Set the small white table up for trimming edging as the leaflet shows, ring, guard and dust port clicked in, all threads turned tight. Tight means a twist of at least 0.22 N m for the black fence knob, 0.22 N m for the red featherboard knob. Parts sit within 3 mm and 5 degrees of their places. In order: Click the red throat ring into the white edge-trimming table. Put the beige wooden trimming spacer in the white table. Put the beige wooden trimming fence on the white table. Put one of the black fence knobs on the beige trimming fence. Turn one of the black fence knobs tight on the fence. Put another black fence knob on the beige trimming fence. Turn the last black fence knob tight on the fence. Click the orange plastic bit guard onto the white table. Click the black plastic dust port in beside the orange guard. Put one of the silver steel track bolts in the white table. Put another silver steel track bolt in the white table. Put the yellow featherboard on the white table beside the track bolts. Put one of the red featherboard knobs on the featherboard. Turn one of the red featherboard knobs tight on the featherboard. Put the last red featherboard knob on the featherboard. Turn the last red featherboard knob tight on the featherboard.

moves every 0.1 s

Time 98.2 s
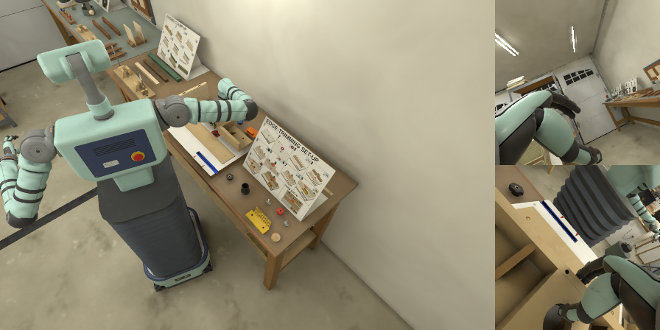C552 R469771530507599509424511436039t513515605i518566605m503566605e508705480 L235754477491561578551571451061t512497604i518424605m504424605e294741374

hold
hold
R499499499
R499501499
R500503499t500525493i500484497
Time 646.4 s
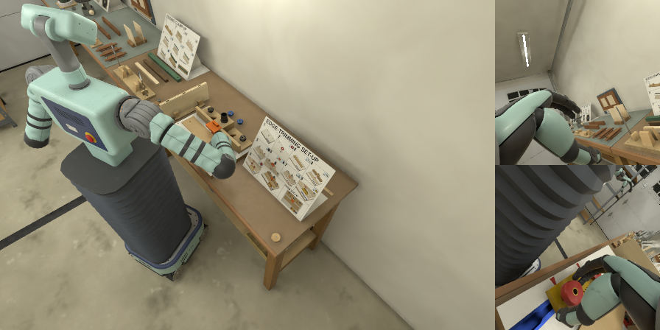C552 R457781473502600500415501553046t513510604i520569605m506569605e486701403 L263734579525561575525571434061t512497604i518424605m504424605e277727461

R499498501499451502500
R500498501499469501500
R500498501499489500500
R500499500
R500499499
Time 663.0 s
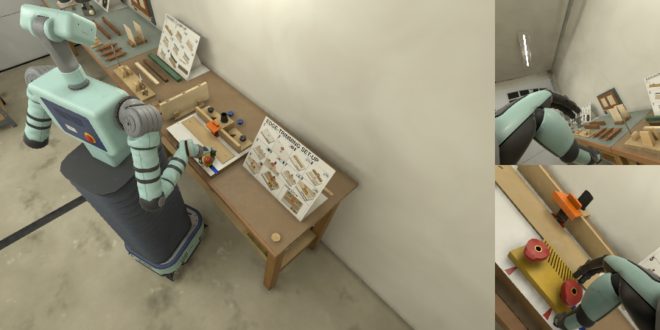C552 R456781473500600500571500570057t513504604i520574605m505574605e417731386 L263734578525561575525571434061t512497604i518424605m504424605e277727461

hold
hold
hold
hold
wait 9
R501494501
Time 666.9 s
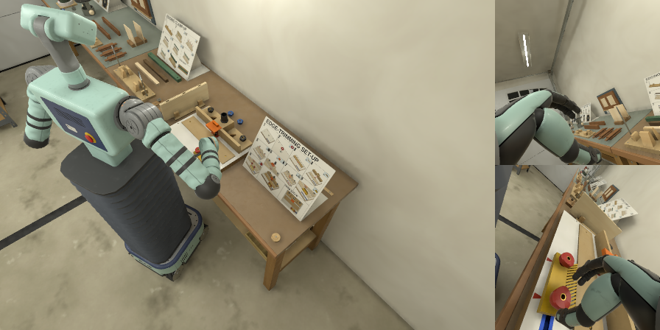C552 R456773473500600500470500595048t513509604i520569605m505570605e474704384 L263734578525561575525571434061t512497604i518424605m504424605e277727461

R500498501500482501500
R501499500500482500500
R501499500500482500500
R500499501500482501500
R500499501499481501500e509496514
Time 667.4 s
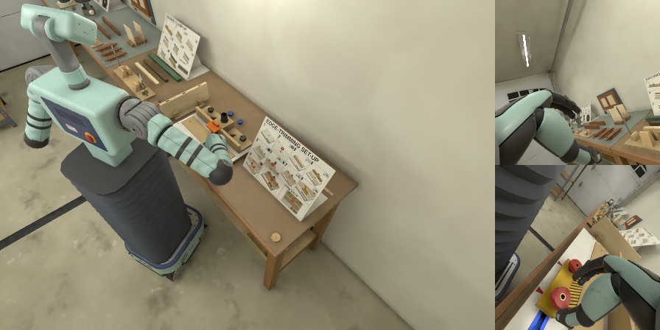C552 R457773473500600501440499580048t513509604i520569605m505570605e484696393 L263734578525561575525571434061t512497604i518424605m504424605e277727461

R500498500499481500500
R500498500500482500500
R500499501500482500500
R500499501500482500500
R500499500500482500500
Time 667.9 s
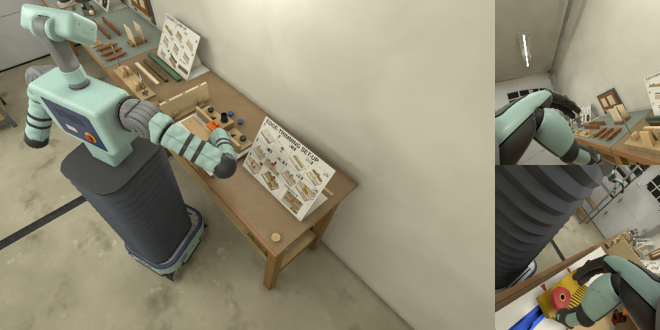C552 R457773473500600501416500554048t513509604i520569605m505570605e487696399 L263734578525561575525571434061t512497604i518424605m504424605e277727461

R500499500499482500500
R500499501499482500500
R500499500500482500500
R500499500500482500500
R500499500499483500500
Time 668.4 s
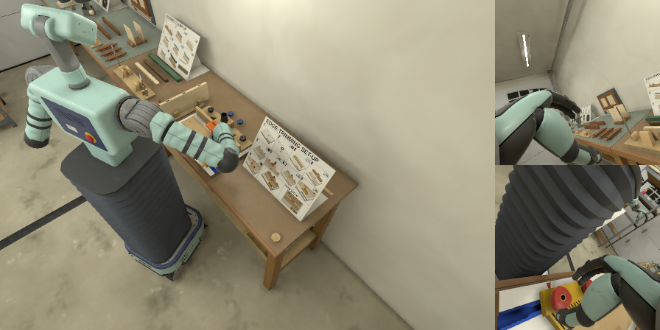C552 R456773473500600500402500521048t513509604i520569605m505570605e489698406 L263734579525561575525571434061t512497604i518424605m504424605e277727461

R500500500499484500500
R500503501500487500500
R500507500500491500500
R500510500
R500512500
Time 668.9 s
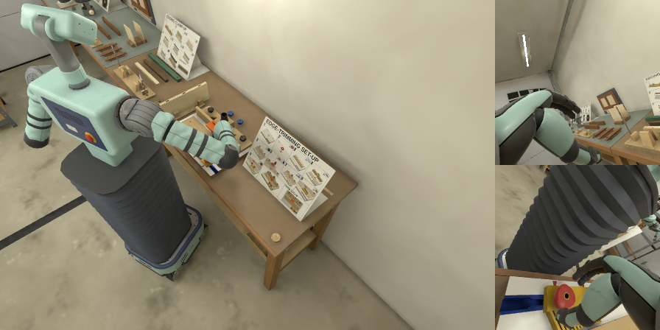C552 R456777473500600500400500501048t513509604i520569605m505570605e488701412 L263734579525561575525571434061t512497604i518424605m504424605e277727461

R500511500
R500508500
R500504499
hold
R500499500
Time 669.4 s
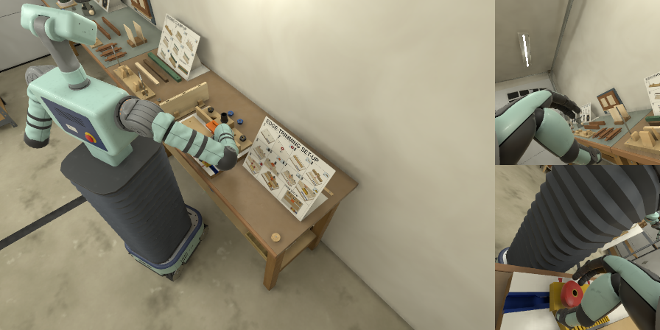C552 R456781473500600500400500501048t513509604i520569605m505570605e487703412 L263734579525561575525571434061t512497604i518424605m504424605e277727461

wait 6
Rt500506500i500495500m500495500
hold
Ri500495500
Rt500504500i500495500m500496500
Rt500504500i500496500m500495500
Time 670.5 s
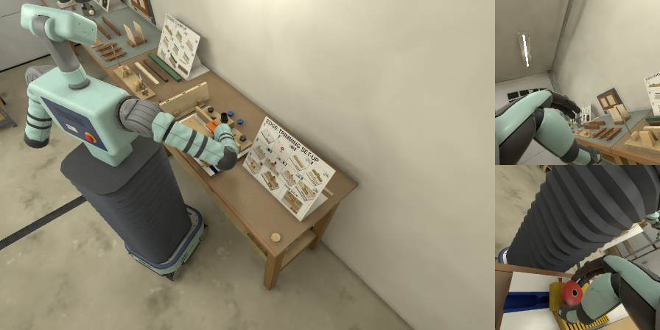C552 R456781473500600500400500501035t513515604i520562605m505564605e487703413 L263734579525561575525571434061t512497604i518424605m504424605e277727461

R499498500i500496500
Rt500503500i500501500m500496500
R500499500t500506500i500498500m500498500
Rt501521495i499491498m500492497
Rt503533488i498484496m499485494
Rt504535486i498483495m499484493
Rt504535485i498481494m499482493
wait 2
Rt504535485
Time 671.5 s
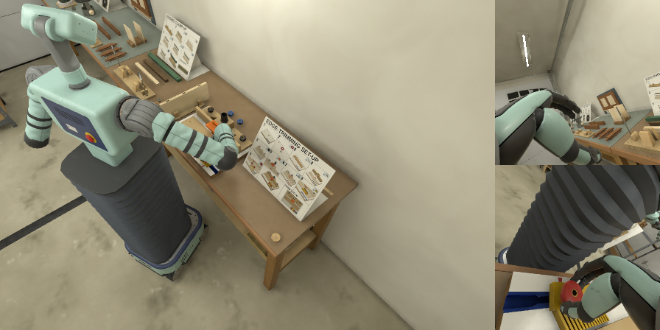C552 R456781473500600500400500501028t513519604i520560605m504560605e487703413 L263734579525561575525571434061t512497604i518424605m504424605e277727461

R499499500500506500500
R499499500500517500500
R500498500500525500500
R500498500500528500500
R500499501500528500500t510535485
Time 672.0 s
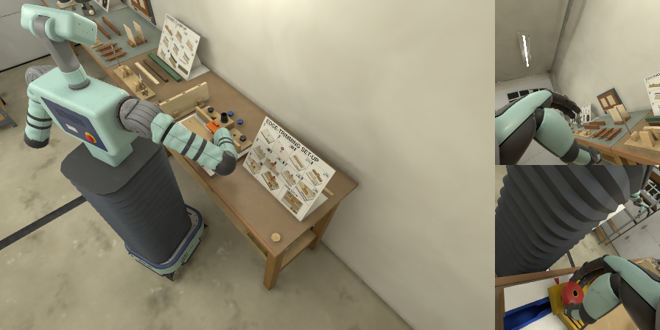C552 R456781473500600499404500528027t506520604i521558605m505560605e486702405 L263734578525561575525571434061t512497604i518424605m504424605e277727461

R500498502501528500500
R500498502501522500500t517535485i496485495m499481493
R501498502t520535485i496485495
Rt523535485
R502498503500502499500
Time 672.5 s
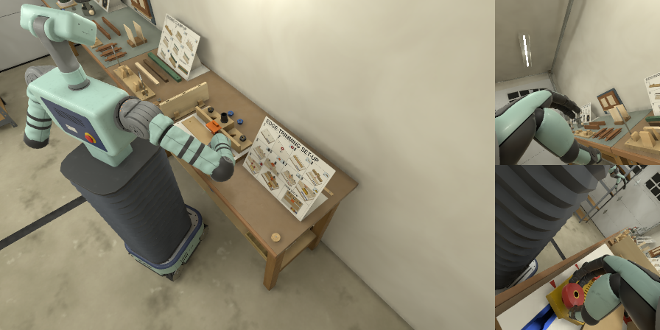C552 R456781472499600500418499558025t499521602i521556604m506561605e484701399 L263734578525561575525571434061t512497604i518424605m504424605e277727461

Rt525535484m499480492
hold
R501498502500507500500t526536483i496484495
R501498501500517500500
R501498501500518499500
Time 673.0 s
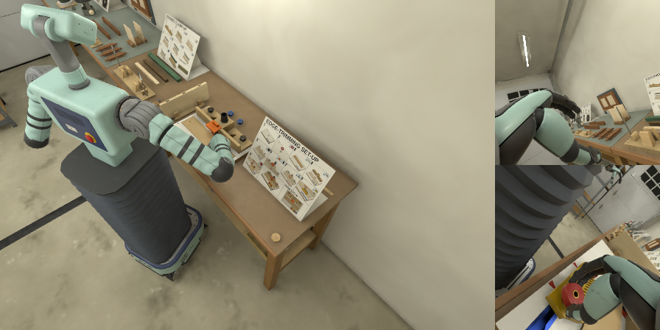C552 R456781472499600500425500566027t508519604i521556605m507561605e484701397 L263734578525561575525571434061t512497604i518424605m504424605e277727461

Rt519537482m497479491
Rt509531485
Rt491515493i498484494m499479492
R509498502500501500500t490502503
Rm500482493
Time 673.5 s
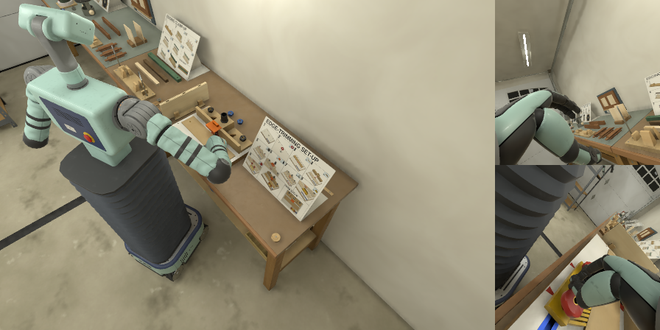C552 R454781473499600500431500572000t525551592i518549604m505554605e483701396 L262734579525561575525571434061t512497604i518424605m504424605e277727461

Rt492501501
Rt493501500
Rt492492505i500494498m499489495
Rt491473511i501510501m499505499
Rt489460512i501522502m500517500
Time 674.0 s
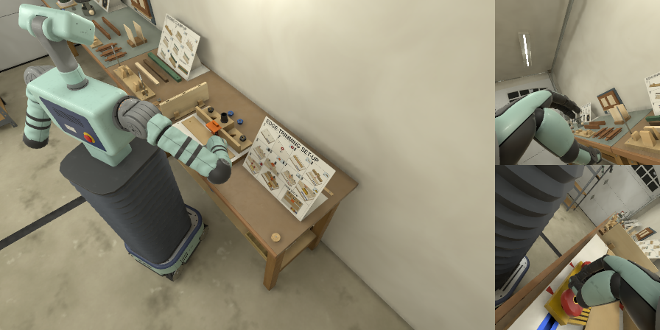C552 R454780473499600500431499572000t525548595i519552605m506557606e483701396 L262734578525561575525571434061t512497604i518424605m504424605e277727461

Rt489456510i501523501m499518500
Rt486451508
Rt487454502i500506499m500506499
Rt488453498
Rt489451496m500499500
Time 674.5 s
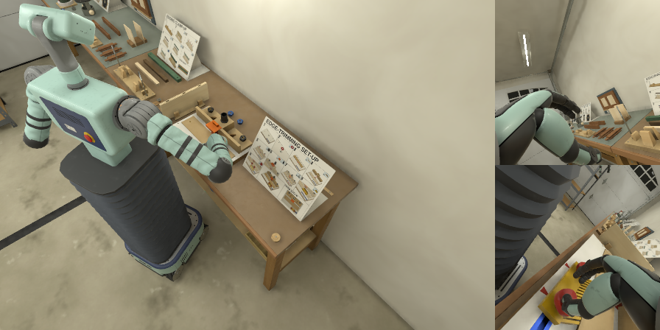C552 R454778474499600500432499573037t516525601i520574605m506574605e484700396 L262734579525561575525571434061t512497604i518424605m504424605e277727461

Rt489452494
Rt496479496
Rt505512503
Rt507521506
Rt505519504
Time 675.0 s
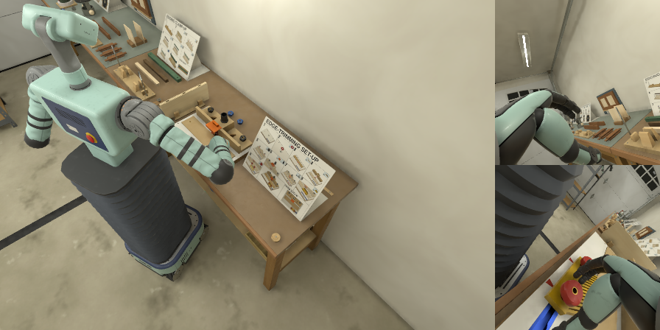C552 R457781473499600500431500573071t510490602i520574605m505573605e483701396 L264734578525561575525571434061t512497604i518424605m504424605e277727461

hold
hold
Rt500502500
hold
Rt500501500
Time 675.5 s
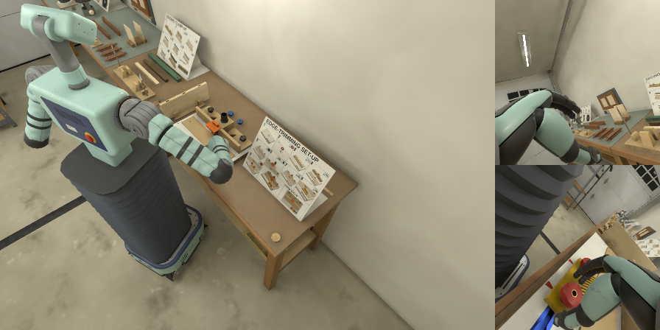C552 R456780473500600500431500572056t513505604i520574605m505573605e483701396 L263734578525561575525571434061t512497604i518424605m504424605e277727461

hold
hold
hold
hold
R500495500
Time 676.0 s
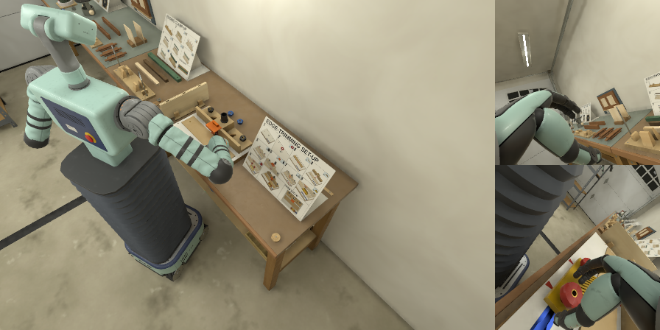C552 R456780473500600500431500572056t513505604i520574605m505573605e483701396 L263734578525561575525571434061t512497604i518424605m504424605e277727461

R500489500
R501483500
R500480500
R500487500
R500495500
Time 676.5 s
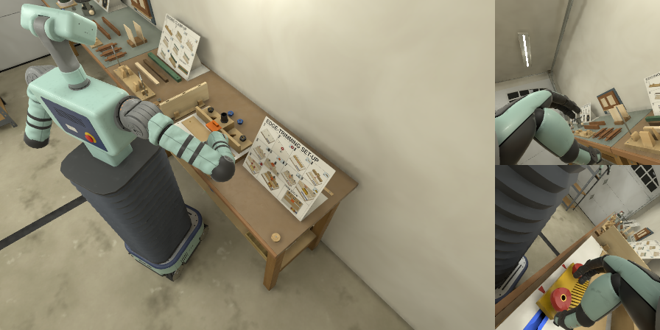C552 R456773473500600500431500572056t513505604i520574605m505573605e485696395 L263734578525561575525571434061t512497604i518424605m504424605e277727461

hold
hold
R500499501500496500500t500503500i500497500m500498500
R500499501500491500500t500505500
R500499501500487500500t501517499i500492500m500492499
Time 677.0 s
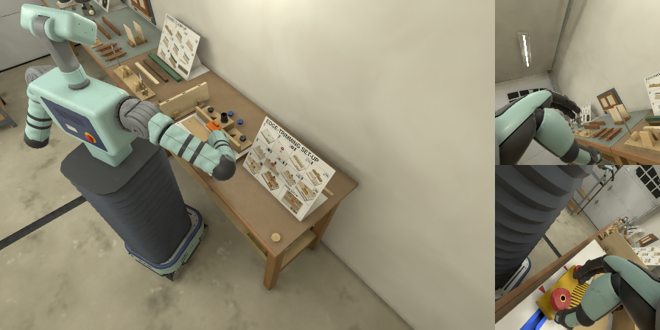C552 R456773473500600500425500566051t513508604i520571605m505571605e486696396 L263734578525561575525571434061t512497604i518424605m504424605e277727461

R501499500500484500500t500503500i500498500m500499500
R501499501500483500500t500498500m500499500
R500499501500483500500
R500499500500482500500
R500499500500482500500
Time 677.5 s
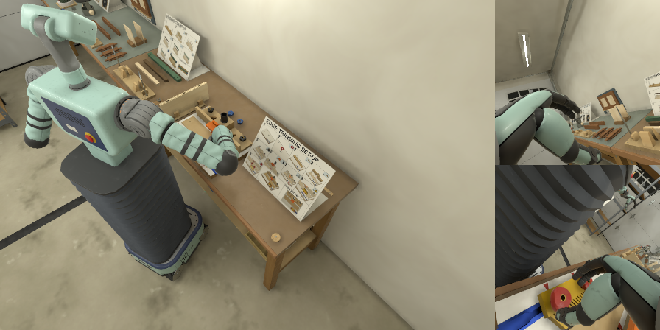C552 R456773473500600500409500541047t513510604i520570605m505569605e488697402 L263734578525561575525571434061t512497604i518424605m504424605e277727461

R500498501500483500500
R501498501499483500500
R500500500499483500500
R500501500500485499500
R500503500500488499500
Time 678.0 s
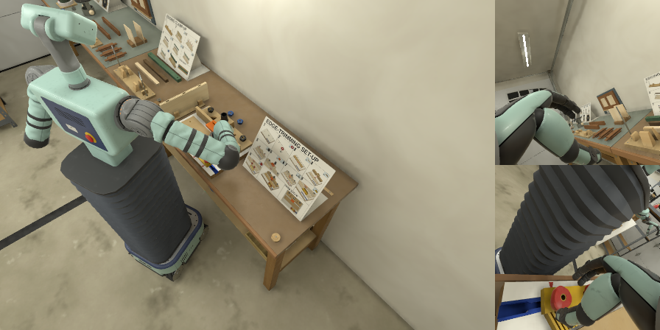C552 R456774473500600500400500508048t513509604i520570605m505569605e489698409 L263734579525561575525571434061t512497604i518424605m504424605e277727461

R500507500500492500500
R500511500
R500512500
R500510500
R501508500
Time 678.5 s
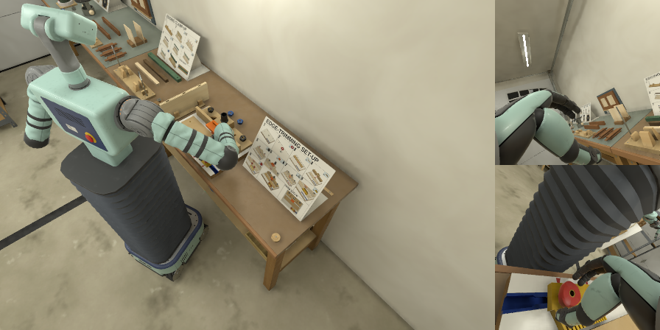C552 R457780473500600500400500503048t513509604i520570605m505569605e487702412 L263734579525561575525571434061t512497604i518424605m504424605e277727461

R500504500
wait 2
Rt500503500i500497500m500497500
Rt500505500i500495500m500495500
Ri500495500m500495500
Rt500505500i500495500m500495500
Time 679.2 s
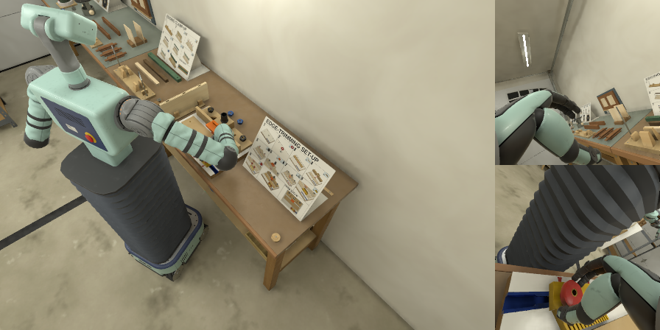C552 R457781473500600500400500503041t513512604i520566605m505566605e487703412 L263734579525561575525571434061t512497604i518424605m504424605e277727461

Rt500504500i500495500m500495500
Rt500504500i500495500m500495500
Rt499504500i500495500m500499500
Rt499501500i500501500m500501500
Rt501512498i499494499m500493498
Rt502526492i499487497m499486495
Rt503530489i498484496m499484494
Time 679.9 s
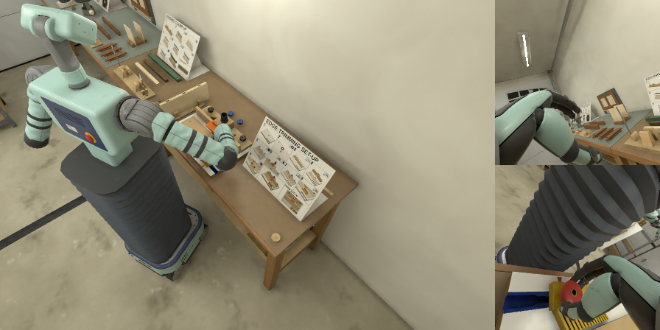C552 R457781473500600500400500503029t513519604i520561605m505560605e487703412 L263734579525561575525571434061t512497604i518424605m504424605e277727461

Rt503530489i498484495
Rt503531488i498482495m500483494
Rt504532487i498481494
Rm500482494
R500499500500502500500t504533486i498481494m500482493
R500499500500511500500t504534485
R500499500500522500500t504535485i498480494
R500499500500527500500m499481492
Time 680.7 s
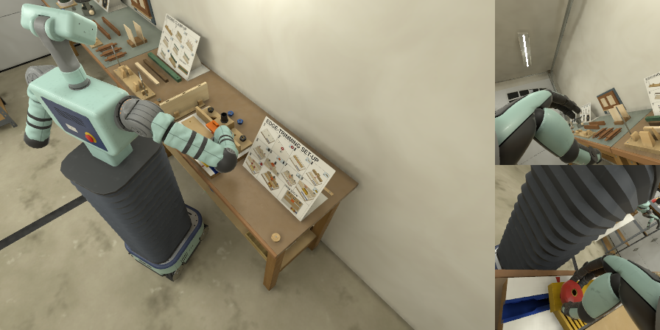C552 R457781473500600500401500515028t511519604i521560605m506560605e487703408 L263734579525561575525571434061t512497604i518424605m504424605e277727461

R500499500500528500500
R501499501500528500500t512535485i497483494
R501498502501526500500t516535485
R502498503501517500500
Rt522535485i495485495m498479491
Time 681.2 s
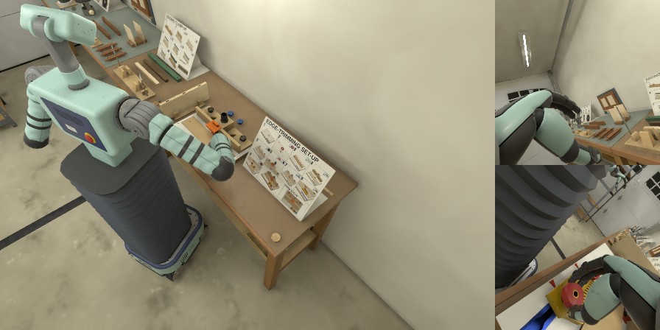C552 R456781473500600500420500559025t500521603i523556604m506561605e484701399 L263734578525561575525571434061t512497604i518424605m504424605e277727461

R502498502
Rt524535484
Rt518528490i497488496m499484494
Rt506510499i498495499m501496499
Rt498499500i500499500m502502501
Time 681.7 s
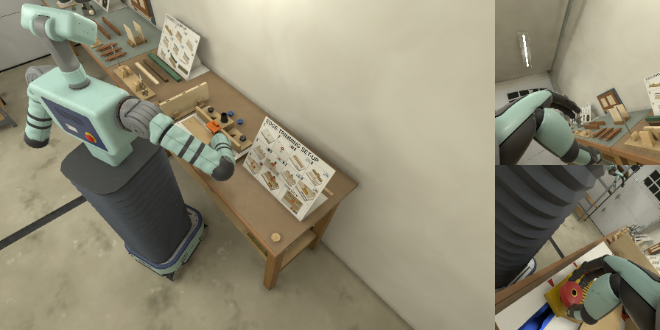C552 R456781473499600500420499560025t502521603i523558605m504559605e484701399 L263734579525561575525571434061t512497604i518424605m504424605e277727461

Rt498498499i499500499m501503500
Rt499498499i499500499m501503500
Rt500498500i499501500m501503500
Rt502493501i499504500m501506500
Rt507490501i499510500m500509499
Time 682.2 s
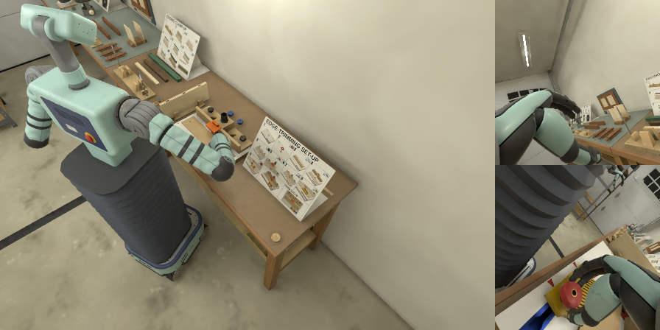C552 R456781473500600500421500561034t500517603i523561605m506565606e484701399 L263734578525561575525571434061t512497604i518424605m504424605e277727461

Rt509492502i498511500m500506500
Rt509496501i498506500m499501500
Ri498501500
Rt504501500i499498500
hold
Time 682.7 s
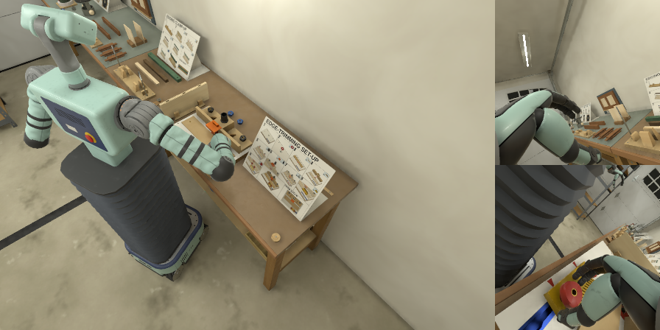C552 R457781473500600500421500561048t511509604i520570605m505569605e484701399 L263734578525561575525571434061t512497604i518424605m504424605e277727461

hold
R500493500
R500487500
R500481500
R500478500
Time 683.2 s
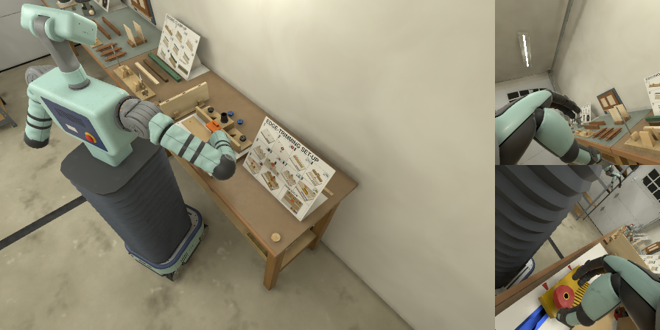C552 R456774473500600501421500561046t512510604i520569605m505569606e486698398 L263734578525561575525571434061t512497604i518424605m504424605e277727461

R500480500
R500485500
R500492501
R500497501
hold
R501499500
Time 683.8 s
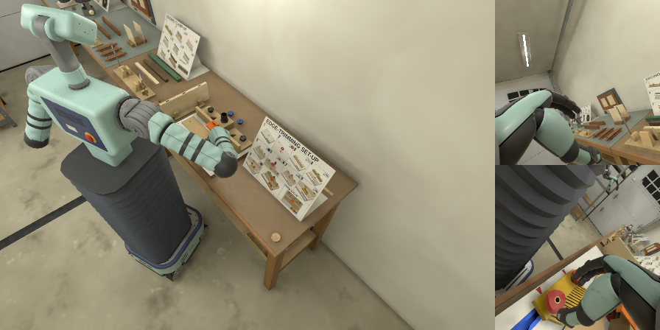C552 R456769473500600500421500561046t512510604i520569605m505569606e488693397 L263734578525561575525571434061t512497604i518424605m504424605e277727461

R500497500t500497500i500503500m500502500
R498489499t500492500i500508500m500508500
R495481499499500500500t500486500i500514500m500513500
R490475498497500501500t501483499i500514500m500517499
R486473497496500503500t501487499i500510500m500513500
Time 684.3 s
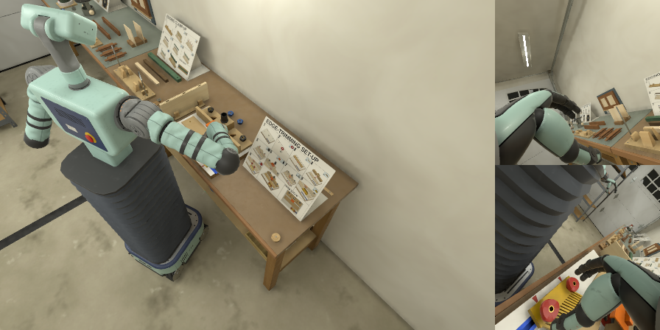C552 R454762472500600499421501561072t512497604i520582605m505582606e490688397 L263734578525561575525571434061t512497604i518424605m504424605e277727461

R483474496493500506500i500507499
R480477495490500508500m500503500
R478482495488500509500t500499500
R477485495487500510500
R477486495487500511500
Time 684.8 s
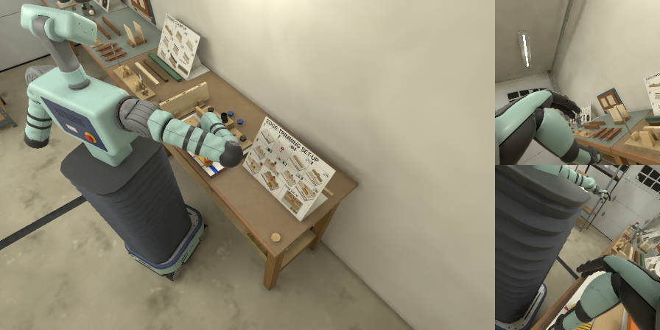C552 R441750469483596478421500561081t513489603i520589604m505589605e493685402 L263734578525561575525571434061t512497604i518424605m504424605e277727461

R476487495486500511500
R476487495486500510500
R477486495487500510500
R478487495488500510500
R480489495488500509500
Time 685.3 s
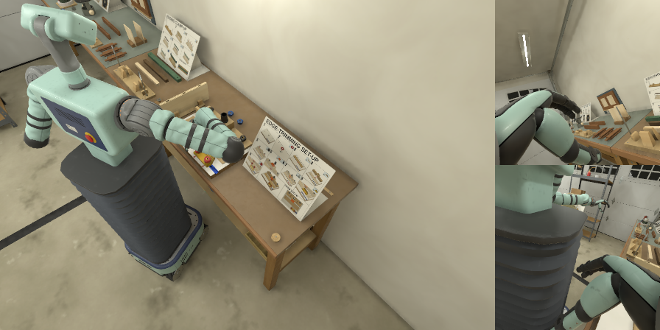C552 R429744466468585458421500561081t513489603i520589604m505589605e494688409 L263734579525561575525571434061t512497604i518424605m504424605e277727461

R484491496490500507500
R488493497493500506500
R494496499
R498498500499500501500
hold
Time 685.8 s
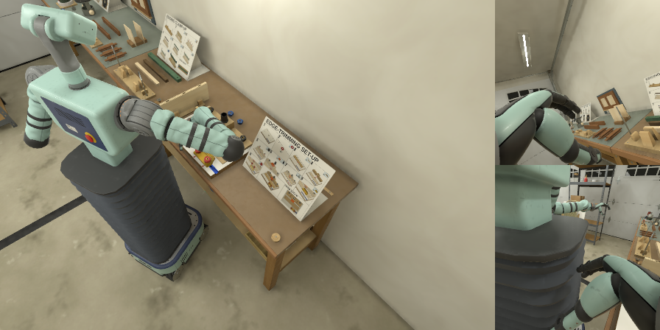C552 R423741464461577449421500561081t513489603i520589604m505589605e493690413 L263734579525561575525571434061t512497604i518424605m504424605e277727461

hold
hold
hold
hold
hold
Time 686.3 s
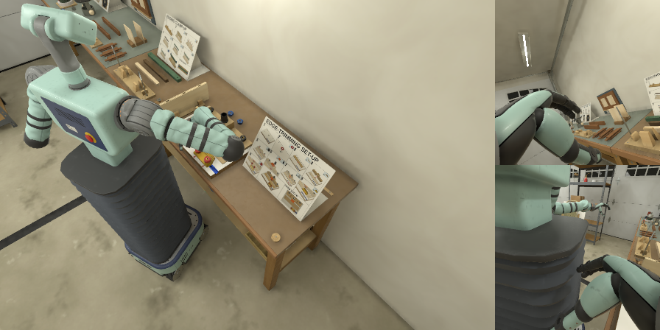C552 R423741464461577449421500561081t513489603i520589604m505589605e493690413 L263734579525561575525571434061t512497604i518424605m504424605e277727461

hold
